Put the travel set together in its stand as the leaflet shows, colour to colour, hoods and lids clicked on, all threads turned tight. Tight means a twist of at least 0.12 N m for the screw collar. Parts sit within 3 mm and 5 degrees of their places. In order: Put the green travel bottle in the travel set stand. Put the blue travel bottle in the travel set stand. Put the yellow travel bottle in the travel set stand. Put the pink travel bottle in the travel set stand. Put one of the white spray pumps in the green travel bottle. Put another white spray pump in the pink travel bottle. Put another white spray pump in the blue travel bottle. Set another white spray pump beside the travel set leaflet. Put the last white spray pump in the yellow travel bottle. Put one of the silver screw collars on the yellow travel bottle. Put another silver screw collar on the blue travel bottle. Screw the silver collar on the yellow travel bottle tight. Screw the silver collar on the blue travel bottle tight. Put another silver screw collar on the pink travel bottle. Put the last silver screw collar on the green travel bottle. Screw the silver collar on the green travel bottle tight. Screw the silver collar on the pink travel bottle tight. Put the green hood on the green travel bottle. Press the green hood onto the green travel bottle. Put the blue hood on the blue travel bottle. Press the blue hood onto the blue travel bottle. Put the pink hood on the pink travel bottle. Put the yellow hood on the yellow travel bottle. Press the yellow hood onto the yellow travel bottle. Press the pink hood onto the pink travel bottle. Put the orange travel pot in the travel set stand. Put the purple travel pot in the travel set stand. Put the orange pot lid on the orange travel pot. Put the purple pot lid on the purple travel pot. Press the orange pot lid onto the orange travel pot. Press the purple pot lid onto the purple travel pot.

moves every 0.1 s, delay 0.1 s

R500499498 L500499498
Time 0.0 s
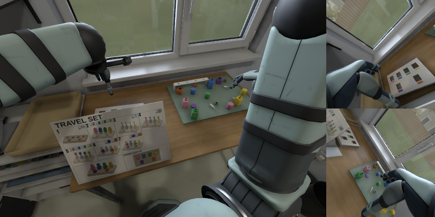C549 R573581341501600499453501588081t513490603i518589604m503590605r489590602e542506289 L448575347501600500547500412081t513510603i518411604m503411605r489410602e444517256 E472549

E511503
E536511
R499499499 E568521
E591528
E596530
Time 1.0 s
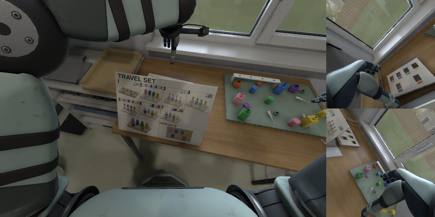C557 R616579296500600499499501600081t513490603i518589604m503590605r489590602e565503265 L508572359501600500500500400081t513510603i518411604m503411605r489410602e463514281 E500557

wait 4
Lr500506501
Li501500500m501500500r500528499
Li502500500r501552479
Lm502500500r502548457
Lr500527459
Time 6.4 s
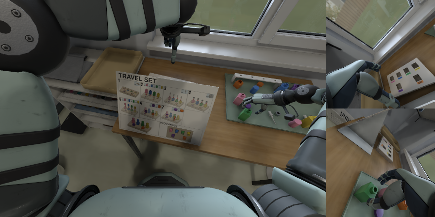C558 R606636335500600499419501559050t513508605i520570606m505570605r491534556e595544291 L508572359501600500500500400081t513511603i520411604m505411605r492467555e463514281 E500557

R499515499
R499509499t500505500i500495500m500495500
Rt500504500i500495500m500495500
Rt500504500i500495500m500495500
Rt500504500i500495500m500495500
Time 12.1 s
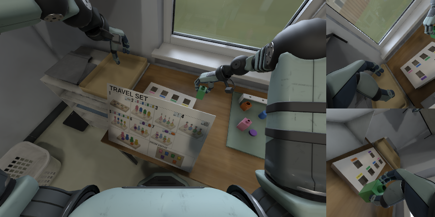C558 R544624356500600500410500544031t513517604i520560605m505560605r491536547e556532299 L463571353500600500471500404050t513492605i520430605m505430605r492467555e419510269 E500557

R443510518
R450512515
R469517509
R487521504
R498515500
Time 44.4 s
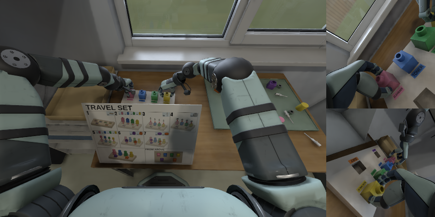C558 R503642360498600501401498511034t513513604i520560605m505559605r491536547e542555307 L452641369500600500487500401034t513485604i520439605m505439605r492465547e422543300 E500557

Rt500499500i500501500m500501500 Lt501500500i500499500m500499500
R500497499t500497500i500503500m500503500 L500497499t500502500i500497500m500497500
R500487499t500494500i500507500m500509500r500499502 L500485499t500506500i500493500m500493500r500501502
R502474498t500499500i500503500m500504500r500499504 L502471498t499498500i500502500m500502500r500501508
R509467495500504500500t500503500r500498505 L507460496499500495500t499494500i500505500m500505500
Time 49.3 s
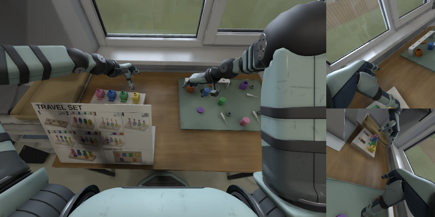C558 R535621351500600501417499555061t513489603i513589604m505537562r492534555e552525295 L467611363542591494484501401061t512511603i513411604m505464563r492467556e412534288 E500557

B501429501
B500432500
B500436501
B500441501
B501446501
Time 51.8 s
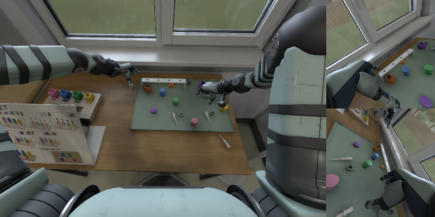C558 R555631345500600500437500578038t513506604i513576606m505537562r492534555e558527296 L466611363542591494484500401061t512511603i513411604m505464563r492467556e407534288 E500557

R534523488500515500500i500498500
R520523492500509499500t500508499i500496500m500500499r500500499
R507521496t500499500i500499500m501500500r501500500
R500513499t500501500i500495500m501500500r500500501
Rt500502500i500496500m500500501r500500501
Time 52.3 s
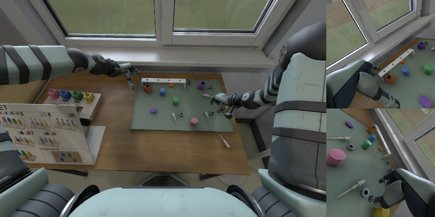C558 R567642341500600500452500588026t513515604i513569605m505537562r492534555e564533299 L466611363542591494484500401061t512511603i513411604m505464563r492467556e407534288 E500557

Rt501512499i501488499m500500498r500500498
Rt499500500i500498500m499500500r500500499
Rt499497500
Rm500500501r500500501
hold
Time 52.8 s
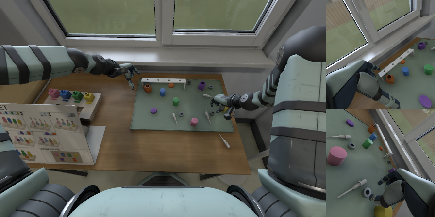C558 R566643341500600500452500588021t513517604i513562605m505537562r492534555e565534300 L466611363542591494484500401061t512511603i513411604m505464563r492467556e407534288 E500557

hold
hold
Ri500501500
hold
R500500500
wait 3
R500510498
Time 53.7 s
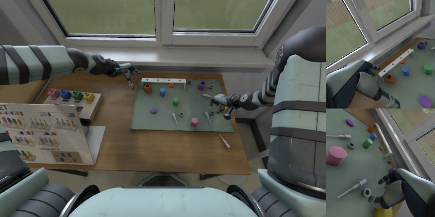C558 R566643341500600500452500588024t512514604i513565605m505537562r492534555e565534300 L466611363542591494484500401061t512511603i513411604m505464563r492467556e407534288 E500557

R499521497499501500500t501501500i500498500
R500525498t501505500i500495500
R500521500t500505500
R500513499i500495500
Rt500503500i500495500
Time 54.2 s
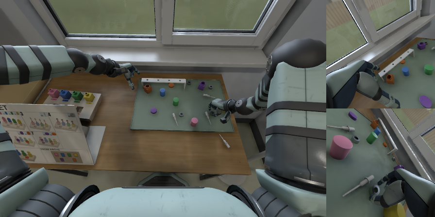C558 R566653341500600499453501588018t513518604i513560605m505537562r492534555e566541303 L466611362542591494484500401061t512511603i513411604m505464563r492467556e407534288 E500557

Rt500503500i500495500
Rt500503500i500495500
Rt500503500i500494500
Rt500501500i500496500
R501499498t500503499i500496498
R503498493t501508498i501492497m500500497r500500498
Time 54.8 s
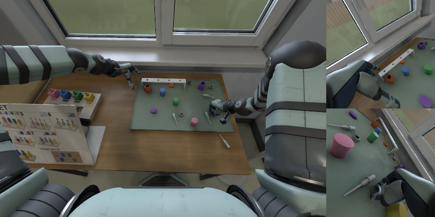C558 R566654341500600499453501588013t513520604i513554606m505537562r492534555e566542303 L466611363542591494484500401061t512511603i513411604m505464563r492467556e407534288 E500557

R507498487t501507499i501494498m500500498
R509499484t500502500i500499500m500500499r500500499
R509501484t500499500i500501501m500500502r500500501
R505501490t500498500i500501501
Ri500501500
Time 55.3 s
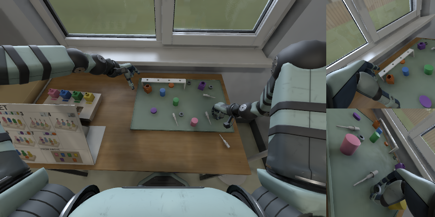C558 R569653335500600499453501588013t513520604i513555606m505537561r492534554e569542303 L466611363542591494484500401061t512511603i513411604m505464563r492467556e407534288 E500557

R500499499t500498500i500501500r500500501
Rt500497500i500504500
Rt500493500i500508500
Rt500495500i500508499
Rt500498500i500505499
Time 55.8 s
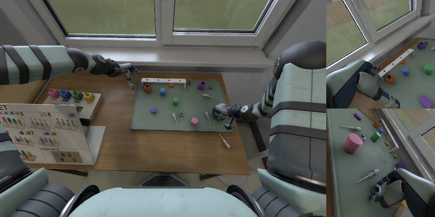C558 R570654334500600499453501588023t513514604i513562606m505537562r492534556e570542302 L466611363542591494484500401061t512511603i513411604m505464563r492467556e407534288 E500557

Rt500501500 L502500498500501500500t500494501i500501500
Rt500502500 L512507494500509500500t500490501i500505501
R500497499 L524514490500518500500t500488501i500508501
R500487499i500499500 L536521486500525500500t500489500i500510501
R500477499 L540524484500528500500t500489500i500510500
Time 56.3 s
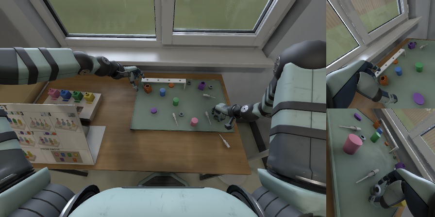C558 R570653334500600499453501588023t513515604i513564605m505537562r492534556e570541302 L473615360540591487468500405047t513500604i513418605m505464563r492467556e409536290 E500557

R500481498e506481489 L527516488500520500500t500489500i500510500
Re525487485 L510505494t500488500i500510500
R500498498e536493483 L501499498t500488500i500511500
Re538496481 Lt500491500i500511500
Re538500481 Lt500496500i500509500
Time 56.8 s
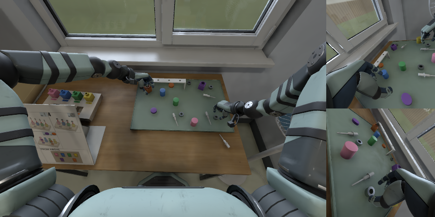C558 R570647334500600499453501588022t513515604i513563605m505537562r492534556e582533294 L482620356536591478447500415019t513482604i513436605m505464563r492467556e415540296 E500557

Re537505480 Li500505499m500500499r500499499
R499500499e536508480 Lt500501500i500501500r500499500
Re534512480 Lt500498500i500502500
Re533515480 Li500501500
Re531518480 Lt500494499i500505499m500500498r500500498
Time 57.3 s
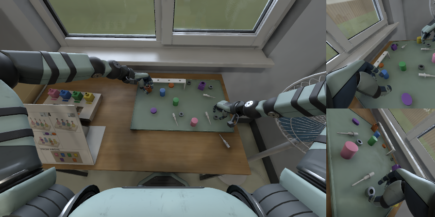C558 R570647334500600499453501588022t513515604i513563605m505537562r492534556e597536285 L482620356536591478447500415015t513480605i513441605m505464562r492466556e415540296 E500557

R498493502499496501500t500504500i500497500e520510485 L512507495500509500500t500498500i500502500m500500501r500501500
R495485504496489502500t500505500i500496500e504499494 L530518488500522500500t500497499m500500501
R493483508493480503500i500496500 L544527483500531500500t500496499i500503499m500500499r500500499
R491488511491473504500t500504500i500496500 L548529481500534500500t500501500i500499500m500500501r500499500
R490493512491469504500r500500499 L546528481500533499500t500498500i500503500m500500499r500500499
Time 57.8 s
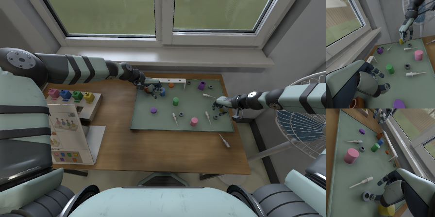C557 R568642337498600492436505577016t513519604i513559605m505537562r492534556e604538279 L495628351526591468423500436008t513475604i513445604m505464561r492466555e423545302 E500557

R489495511490468504500t500505499i500495499m500500497r500500498 L541527481500530499500t500498500i500503500m500500498r500500498
R488495510490468505500t500501500i500499500m500499500r499500500 L530525483500521500500
R487494510490469505500t500503500i500497500r499500500 L516523486500510500500t500504501i500498501m500500502r500500502
R487494510490469504500t500499501i500501501m500500502r500500501 L504517490m500500502
R487494511489468504500t500503500i500497500m500501500
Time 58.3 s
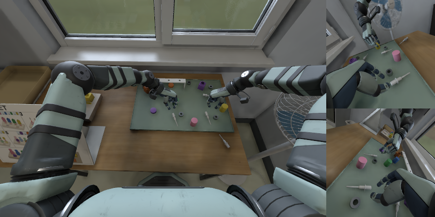C558 R561639343500596471403507523010t513523604i513555605m506536562r491534555e590547295 L510643342513591460405500469010t513476604i513444606m505464561r492466555e442559309 E500557

R488496510489468504500t500499500i500502500m500501500 Li499499500m500499501
R490498509490469504500
R493505503492477503500 L500499499
R496514496496488502500
R499513493
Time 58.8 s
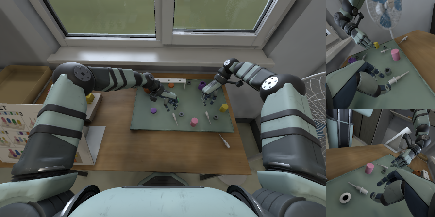C558 R557640346509591459402500479012t513523604i513557605m506537562r492534555e578565305 L511643342513591460405500469013t513478605i512443606m505463562r492466556e442559309 E500557

R500506495
hold
hold
hold
hold
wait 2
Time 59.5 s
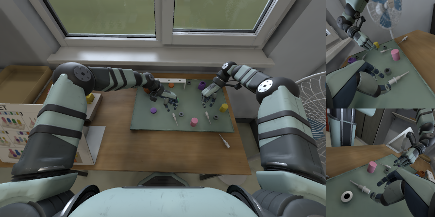C558 R557643345509591459403500478012t513522604i513557605m506537562r492534555e577568306 L511643342513591460405500469013t513478605i512443606m505463562r492466556e442560309 E500557

hold
R498498497 L498500499
hold
hold
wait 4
R499507494
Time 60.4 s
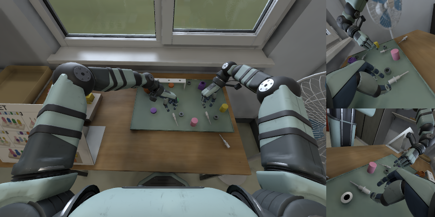C558 R557643345509591459402500478012t513522604i513557605m506537562r492534555e577568306 L510643342513591460405500469013t513478605i512443606m505463562r492466556e442560309 E500557

R499514490499500500500 L500501498
R499518489 L503508496500499500500
R500517490500501499500 L505517493
R500515491500502499500 L505520491501501499500
R500512492500502499500t500502500i500499500 L503518491501502498500t500497500i500503500
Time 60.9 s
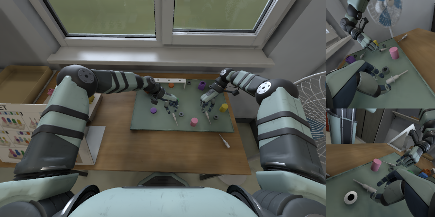C558 R557651341509590458402500479012t513522604i513557605m506537562r492534555e578570305 L512648340513591460405500468013t513478605i512443606m505463562r492466556e443562309 E500557

R500507494t500505500i500496500 L501511494500500499500t500494500i501506500
R500503497500498500500 L499505496500498501500t500494500i501506500
Rt500504500i500496500 Lt500494500i501506500
Rt500504500i500496500 Lt500495500i501506500
Rt500504500i500496500 Lt500495500i501506500
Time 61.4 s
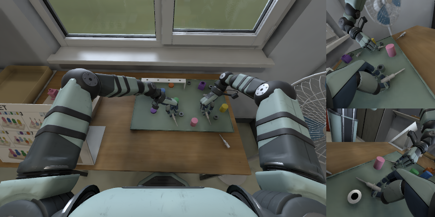C558 R557654340510590458402500478005t513527604i513553605m506537562r492534555e578572305 L513652338514591461405500468003t513472605i513449606m505463562r492466556e444565310 E500557

Rt499504500i500495500 Lt500496498i500505498r500500499
Rt499500500i500498500 Lt501492497i501508496m500500498r500500498
R499499498t500504498i501496498 Lt501488495i501512495m500500497r500500497
Rt501509497i502492497m500500498r500500498 Li502511496
R499497499t501506498i501496498m500500497 L499498500t501489497m500500497r500500498
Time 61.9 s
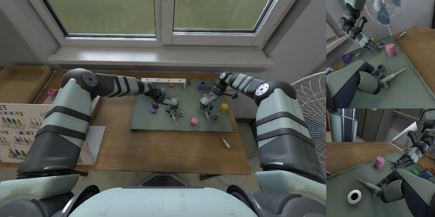C558 R557654339510590458402500478002t513529604i513549605m506537562r492534555e578571305 L513652338514591461405500468001t513471604i513451605m505463560r492466554e444565310 E500557

R498487504t500504499i500498499r500500497 L498488504t501494498i501506498r500500498
R496477508501500501500m500500497 L496478508t501496499i501504499m500500497r500500498
R490470510504500501500t500503499r500500498 L491471511503501500500i500504499
R483469510507499502500r500501498 L484470512507503500500r500499499
R469469509514498504500 L471469512516506499500
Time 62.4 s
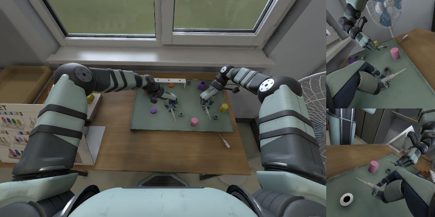C558 R555645343509592461402500478002t513530604i513550605m506537558r492534552e578567305 L510643342513592463405501469002t513471604i513451606m505463557r492466551e442560309 E500557

R456470508521497506500 L460470512524509499500
R448469507526497507500 L453469513529511499500e469464485
R447469507527497507500 L452470513530512499500
R449470507526497507500e486463490 L452470514530512499500
R452473508524497506500e487471490 L452471514530512500500
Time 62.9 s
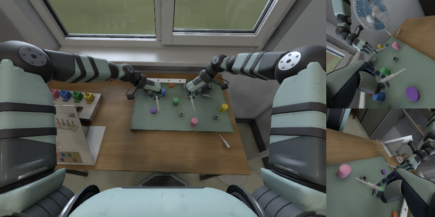C558 R529628350498600505404499472002t513530604i513550605m506537558r492535550e571540301 L487627352512599511401513492002t513471604i513451606m505463556r492465550e426539300 E500557

R461478507520497505500 L452471514530512500500
R472483504515498504500 L452472514530512499500
R485490502508499503500 L452472514530512499500
R495496500 L452472515531512500500
L454473515530512500500
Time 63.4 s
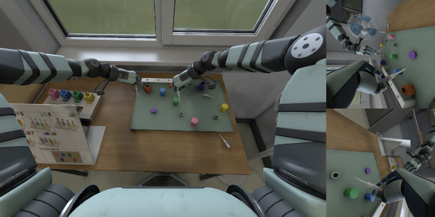C558 R516621353492596527405500469002t513530604i513550605m506537558r492535550e568533298 L464613361519582553402512517002t513471604i513451606m505463556r492465550e413533291 E500557

R501500499 L456475514528511499500
L463479512524509499500
L472484509518507500500
L485491505510504500500
L496496501
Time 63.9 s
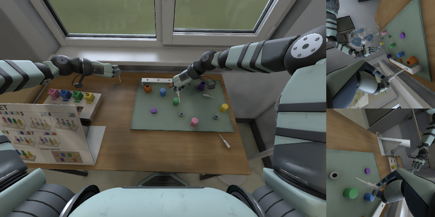C558 R516621353492596526405500469002t513530604i513550605m506537558r492535550e568533298 L444601368531553579407500536002t513471604i513451606m505463556r492465550e401537284 E500557

L501498499501500500500
hold
hold
Rt501503499
hold
R501500499 L502499499
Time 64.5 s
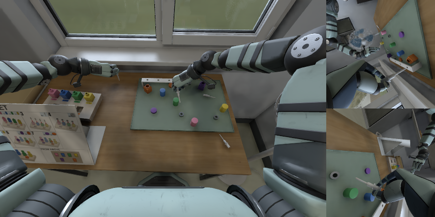C558 R516621353491596526405500469002t513530604i513550605m506537558r492535550e568533298 L444601368531553579407500537002t513471604i513451606m505463556r492465550e400537284 E500557

R502500500 L503499499
hold
hold
hold
hold
L501499499 B500504500
